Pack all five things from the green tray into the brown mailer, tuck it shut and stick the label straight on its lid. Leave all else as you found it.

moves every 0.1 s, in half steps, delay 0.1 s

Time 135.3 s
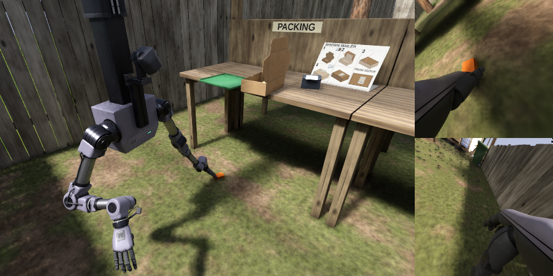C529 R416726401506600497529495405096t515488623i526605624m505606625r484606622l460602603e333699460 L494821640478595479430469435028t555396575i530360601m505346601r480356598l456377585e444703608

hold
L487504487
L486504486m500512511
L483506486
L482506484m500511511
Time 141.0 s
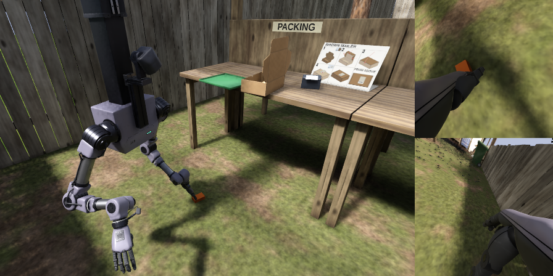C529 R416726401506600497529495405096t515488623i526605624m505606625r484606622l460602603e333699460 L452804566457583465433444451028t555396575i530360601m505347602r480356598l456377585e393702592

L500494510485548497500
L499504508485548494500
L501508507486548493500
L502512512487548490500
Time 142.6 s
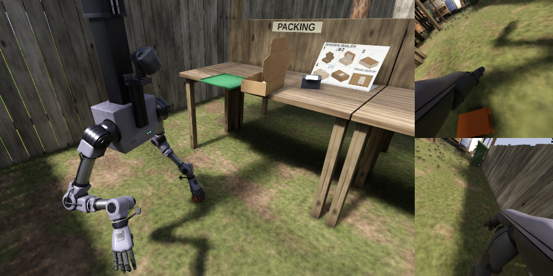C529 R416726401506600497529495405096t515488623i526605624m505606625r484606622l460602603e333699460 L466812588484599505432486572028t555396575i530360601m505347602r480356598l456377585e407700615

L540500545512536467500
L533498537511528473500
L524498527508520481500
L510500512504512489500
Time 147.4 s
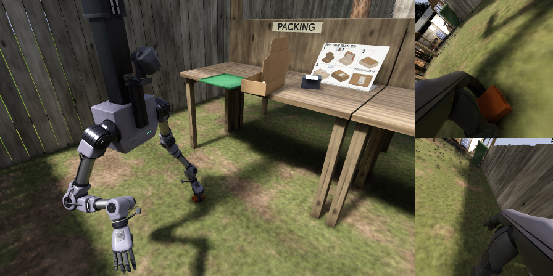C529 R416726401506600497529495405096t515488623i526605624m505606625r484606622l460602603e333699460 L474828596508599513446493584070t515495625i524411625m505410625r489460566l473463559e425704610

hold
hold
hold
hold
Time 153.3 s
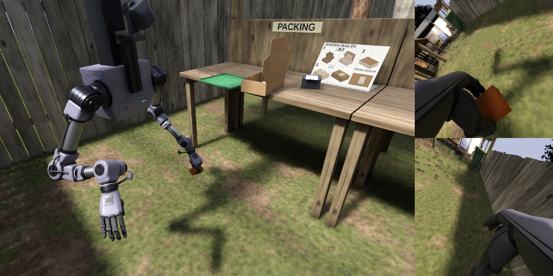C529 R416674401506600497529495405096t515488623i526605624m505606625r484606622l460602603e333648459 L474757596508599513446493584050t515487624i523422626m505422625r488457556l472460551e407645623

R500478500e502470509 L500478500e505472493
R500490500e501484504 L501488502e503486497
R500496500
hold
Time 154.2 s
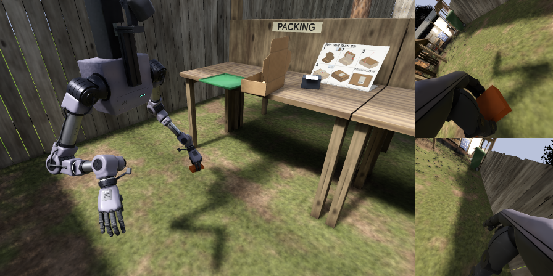C529 R416670401506600497529495405096t515488623i526605624m505606625r484606622l460602603e333644460 L474753596508599513446493584050t515487624i523422626m505422625r488457556l472460551e408641622

E457437
E444419
E445421
E462445
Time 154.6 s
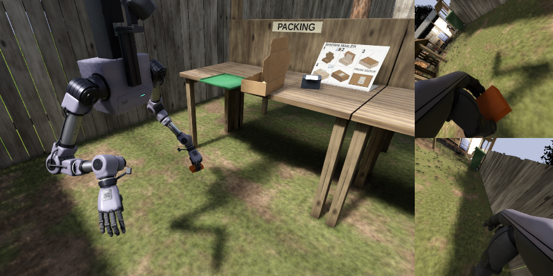C529 R416670401506600497529495405096t515488623i526605624m505606625r484606622l460602603e333644460 L474753596508599513446493584050t515487624i523422626m505422625r488457556l472460551e408641622

hold
hold
hold
hold
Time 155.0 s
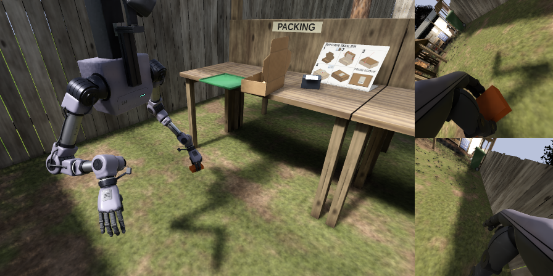C529 R416670401506600497529495405096t515488623i526605624m505606625r484606622l460602603e333644460 L474753596508599513446493584050t515487624i523422626m505422625r488457556l472460551e408641622

hold
hold
L509478487496502509500
L524454473492508519500
L546430459491512520500
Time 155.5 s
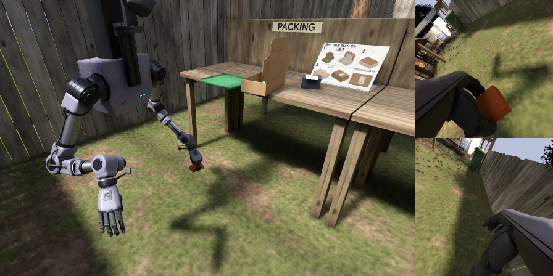C529 R416670400506600497529495405096t515488623i526605624m505606625r484606622l460602603e333644460 L475748593502599510449492586050t515487624i523422626m505422625r488457556l472460551e410640624

L564410447491512520500
L573400441493512517500
L576400443495510511500
L574402449497510505500
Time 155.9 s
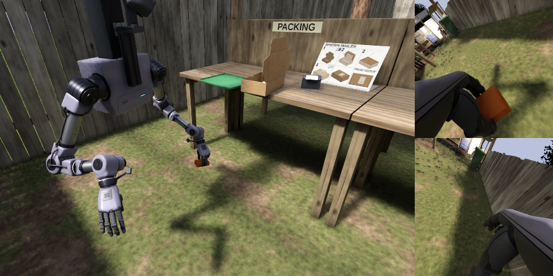C529 R416670400506600497529495405096t515488623i526605624m505606625r484606622l460602603e333644460 L489728581491599506457491590050t515487624i523422626m505422625r488457556l472460551e421638629

L574402454499508502500
L574400454498508499500
L575396455499506497500
L575394459502506494500
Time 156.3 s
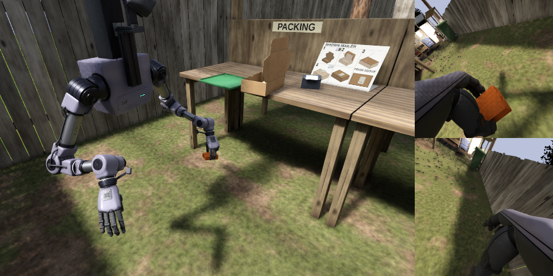C529 R416670401506600497529495405096t515488623i526605624m505606625r484606622l460602603e333644460 L505706571491599506463491592050t515487624i523422626m505422625r488457556l472460551e434637630

L572392463502504490500
L567390466504502488500
L565388470504502488500
L563388473503502485500
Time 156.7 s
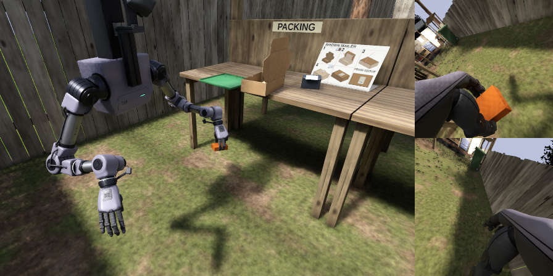C529 R416670401506600497529495405096t515488623i526605624m505606625r484606622l460602603e333644460 L520683563500600508464492593050t515487624i523422626m505422625r488457556l472460551e448635630

L562386477503500485500
L560382481503498482500
L556382483504496481500
L552382488504494481500
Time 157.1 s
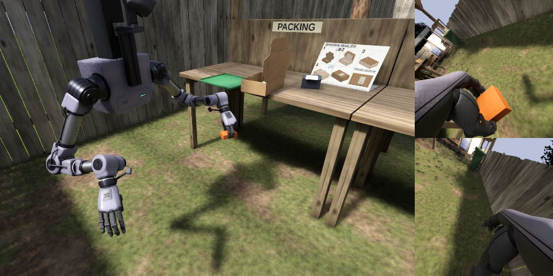C529 R416670401506600497529495405096t515488623i526605624m505606625r484606622l460602603e333644460 L533658559513599511462495592050t515487624i523422626m505422625r488457556l472460551e461630628

L552378492503494478500
L548380497502494477500
L545378502502492477500
L543378508500490478500
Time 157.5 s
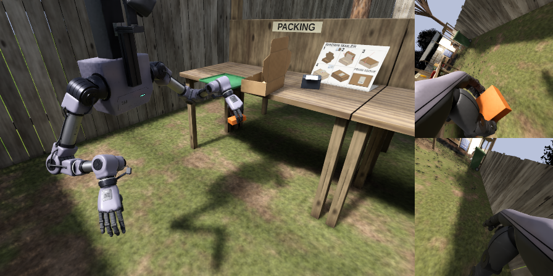C529 R416670401506600497529495405096t515488623i526605624m505606625r484606622l460602603e333644460 L544631558528595513457500590050t515487624i523422626m505422625r488457556l472460551e473623626

L541374511502488477500
L537376516500486476500
L536376522499486477500
L533376530499484477500
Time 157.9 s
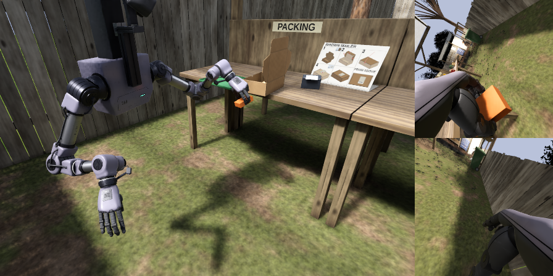C529 R416670400506600497529495405096t515488623i526605624m505606625r484606622l460602603e333644460 L553604561542589516449509586050t515487624i523422626m505422625r488457556l472460551e484614625

L531378536499484477500
L530380541496484478500
L529382547495482479500
L524386556495480482500
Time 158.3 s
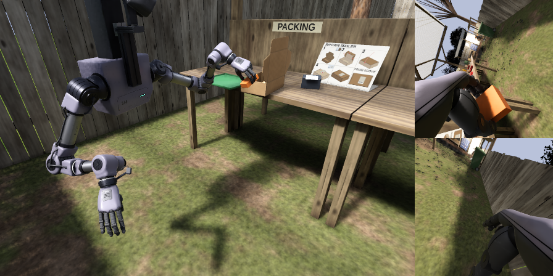C529 R416670401506600497529495405096t515488623i526605624m505606625r484606622l460602603e333644460 L560578570553582519441520578050t515487624i523422626m505422625r488457556l472460551e491603624

L524386563495480482500
L525392573496478485500
L525400580495478487500
L527408591494478491500
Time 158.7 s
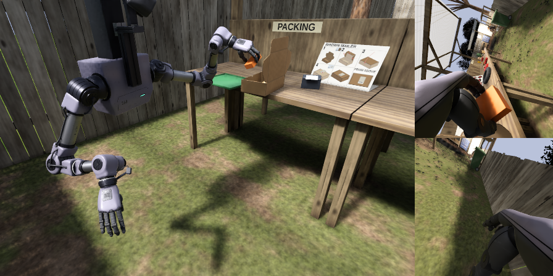C529 R416670400506600497529495405096t515488623i526605624m505606625r484606622l460602603e333644460 L566554585559577524432530567050t515487624i523422626m505422625r488457556l472460551e496593623

L527418601493478495500
L530436611492480502500
L533456618493482507500
L538484624493484514500
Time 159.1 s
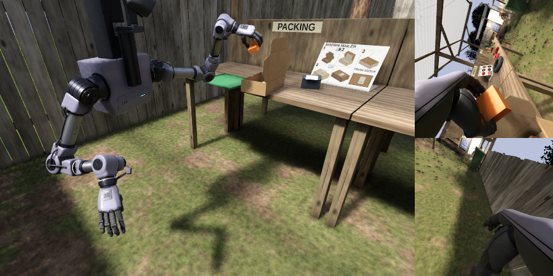C529 R416670401506600497529495405096t515488623i526605624m505606625r484606622l460602603e333644460 L572540609554580528423533555050t515487624i523422626m505422625r488457556l472460551e499582623

L542512622492488521500
L543546613492494529500
L541574595493502534500
L536600574494508537500
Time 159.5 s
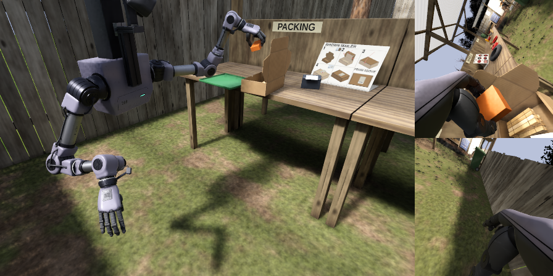C529 R416670401506600497529495405096t515488623i526605624m505606625r484606622l460602603e333644460 L581549633535591524415519550050t515487624i523422626m505422625r488457556l472460551e502575620

L528616554494512537500
L518626534495516535500
L511626520495520535500
L506606509495516528500
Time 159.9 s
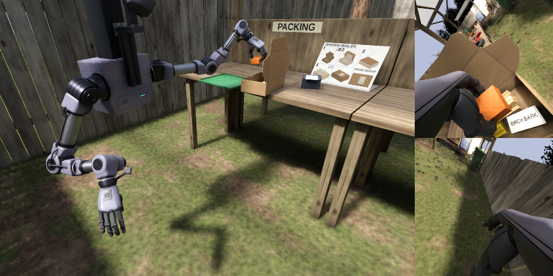C529 R416670401506600497529495405096t515488623i526605624m505606625r484606622l460602603e333644460 L584575641511598517419499559050t515487624i523422626m505422625r488457556l472460551e503571618

L503570502497512518500
L502538501499506509500
hold
L500500500
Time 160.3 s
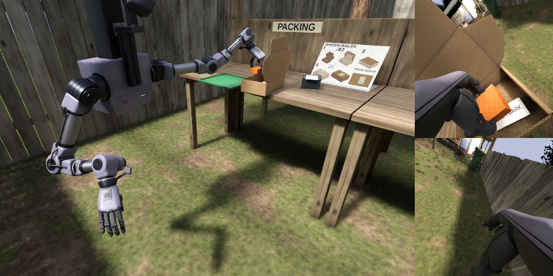C529 R416670400506600497529495405096t515488623i526605624m505606625r484606622l460602603e333644460 L584585642504599515423493563050t515487624i523422626m505422625r488457556l472460551e504570616

hold
hold
L501524503
L499552504
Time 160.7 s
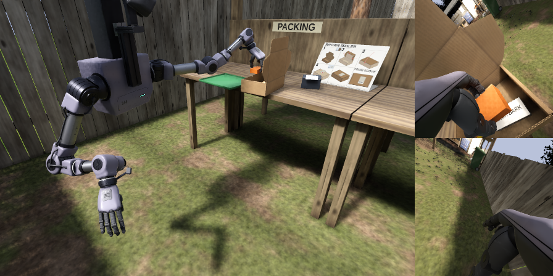C529 R416670400506600497529495405096t515488623i526605624m505606625r484606622l460602603e333644460 L584586642504599515423494563050t515487624i523422626m505422625r488457556l472460551e503573617

L498570503
L496572502t502482498i500510498m500508499
L499564502500500500500
L502552501
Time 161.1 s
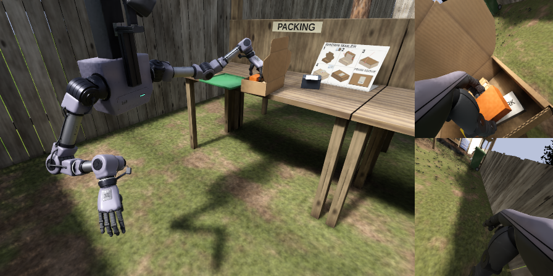C529 R416670401506600497529495405096t515488623i526605624m505606625r484606622l460602603e333644460 L584601642504599516423493563050t515487624i523422625m505422626r488457556l472460551e497584626

L506540499
L504528498
L502516497
hold
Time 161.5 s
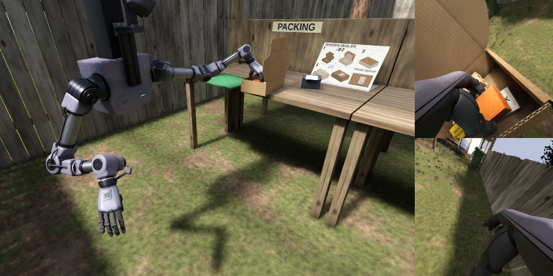C529 R416670401506600497529495405096t515488623i526605624m505606625r484606622l460602603e333644460 L584608642504599515423493563050t516487624i523422625m505422626r488457556l472460551e494587628

hold
hold
E491500
E467500
E434500
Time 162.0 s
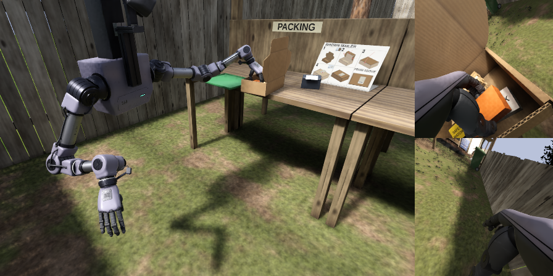C529 R416670401506600497529495405096t515488623i526605624m505606625r484606622l460602603e333644460 L584608642504599515423493563050t516487624i523422625m505422626r488457556l472460551e494587628

E407500
E395500
E407500
E435500
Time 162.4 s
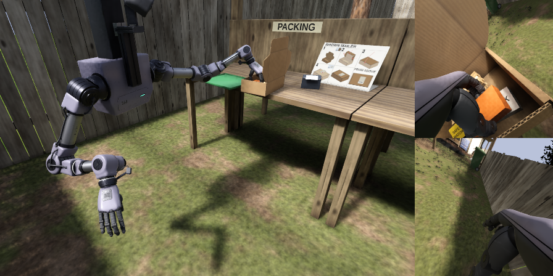C529 R416670401506600497529495405096t515488623i526605624m505606625r484606622l460602603e333644460 L585608642504599515423493563050t516487624i523422625m505422626r488457556l472460551e494587628

hold
hold
hold
hold
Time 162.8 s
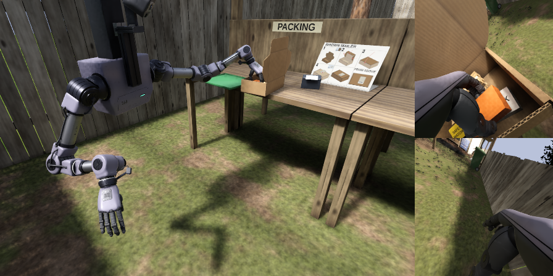C529 R416670401506600497529495405096t515488623i526605624m505606625r484606622l460602603e333644460 L585608642504599515423493563050t516487624i523422625m505422626r488457556l472460551e494587628

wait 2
L502500500t500484498i500508499m500507498
Lt500493500i500503500m500503500
Lt500501500i500499500m500499500
hold
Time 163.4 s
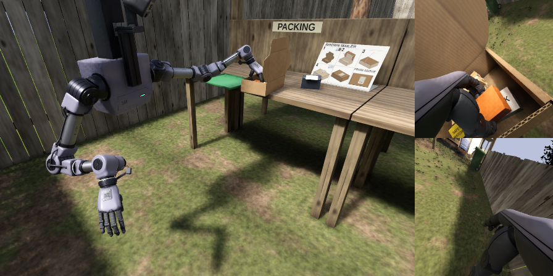C529 R416670401506600497529495405096t515488623i526605624m505606625r484606622l460602603e333644460 L585608642504599515423493563052t515488624i523422625m505421626r488457556l472460551e495586628

Li500499500m500499500
Lt501500500i500499500m500499500
Lt500501500i500497500m500498500
Lt500504500i500495500m500496500
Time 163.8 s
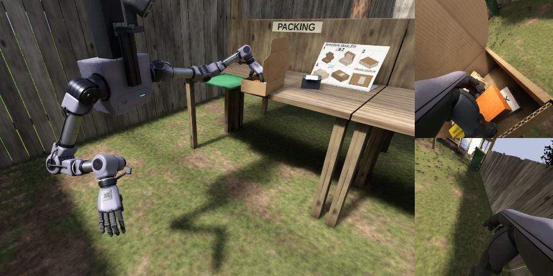C529 R416670401506600497529495405096t515488623i526605624m505606625r484606622l460602603e333644460 L585608642504599515423493563055t516490624i523421625m505420626r488457556l472460551e495586628

Li501494500
Lt500502500
L500498500t500499500
L500478500
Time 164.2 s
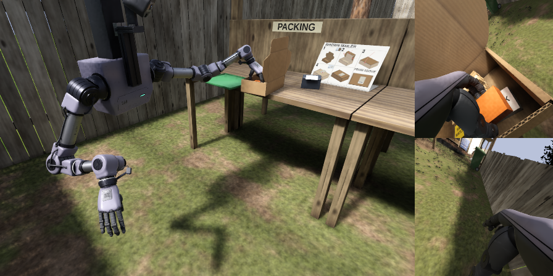C529 R416670401506600497529495405096t515488623i526605624m505606625r484606622l460602603e333644460 L585608642504599515423493563062t515493624i524416625m505416626r488457556l472460551e495586628

L500452500
L500430498i500501500m500499500r500502504l500501503
L500418500t500499500r500503506l501502505
L504404496500496496500r500503507l501502506
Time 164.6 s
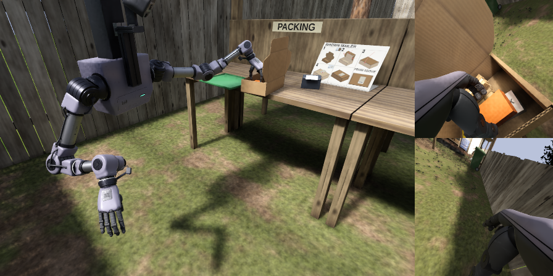C529 R416670401506600497529495405096t515488623i526605624m505606625r484606622l460602603e333644460 L585597642504599515423493563062t515492624i524415625m505416626r488458558l472461553e500579622

L508394490502490492500r500501506l500501505
L511386486505482486500
L513384483505478480500r500499502l500500502
L511382478507476478500r500500501
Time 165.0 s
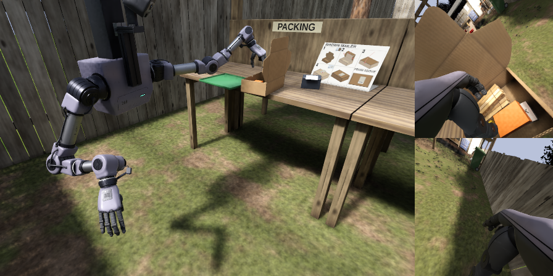C529 R416670401506600497529495405096t515488623i526605624m505606625r484606622l460602603e333644460 L587574640510598517417499556061t516492624i524416625m505416626r489460565l473462559e506568613

L507380472509476476500r500500501
L503384468511476474500
L500386462511474472500m500500499
L496392452513472473500
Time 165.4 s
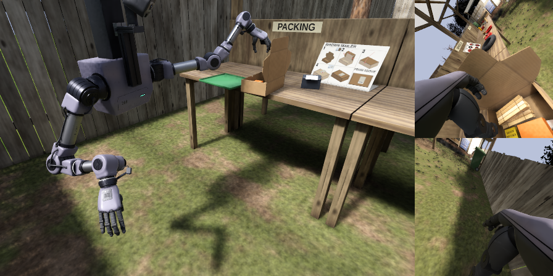C529 R416670401506600497529495405096t515488623i526605624m505606625r484606622l460602603e333644460 L588548634525593527409513540061t516492624i524416625m505415626r489460566l473462559e509561603

L495400440515470473500
L494416420515468475500
L495436398513466477500
L501474386513466481500
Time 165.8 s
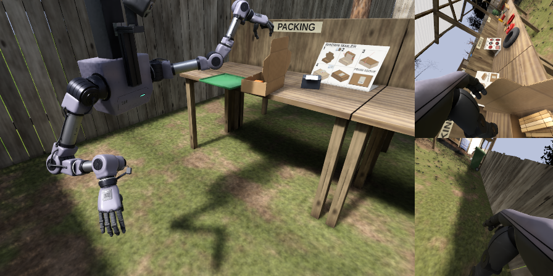C529 R416670401506600497529495405096t515488623i526605624m505606625r484606622l460602603e333644460 L587527620535584542406528520061t515492624i524416625m505416625r489460566l473462559e512560585

L505508380511466486500
L509538380506468490500
L511558388502474494500
L513574396502476496500
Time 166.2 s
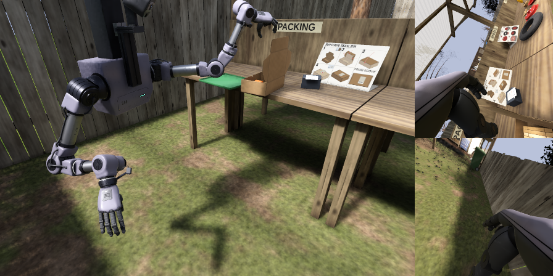C529 R416670400506600497529495405096t515488623i526605624m505606625r484606622l460602603e333644460 L588529596532578554407538500061t515492624i524416625m505416625r489460566l473462559e512571564

L510580404500478496500
L508588408498480496500
L506590416496482494500
L504596420496484494500
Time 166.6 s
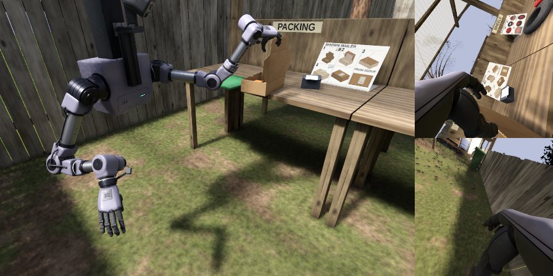C529 R416670400506600497529495405096t515488623i526605624m505606625r484606622l460602603e333644460 L589546575526577558410541485061t515492624i524416625m505416625r489460566l473462559e508584551

L501596424496484494500
L497598426496484492500
L495598430496486492500
L491602430496486490500
